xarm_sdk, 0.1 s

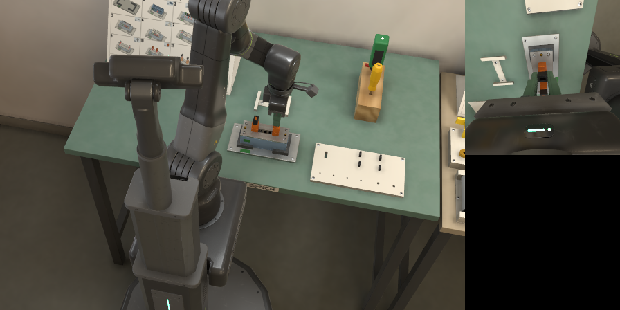R 350 -178 128, 0 0 -100, -100 -1 0, 19. Base. Camera -758 -253 1432, 59 11 -80, 20 -98 2
arm.set_servo_cartesian([350.2, -177.9, 127.5, -179.9, -0.3, -89.4])
arm.set_gripper_position(150)
base.move(0.0, 0.0, 0.0)

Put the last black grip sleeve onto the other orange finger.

arm.set_servo_cartesian([350.6, -177.3, 122.2, -179.9, -0.3, -89.4])
arm.set_gripper_position(4)
base.move(-0.2, 0.0, 0.0)
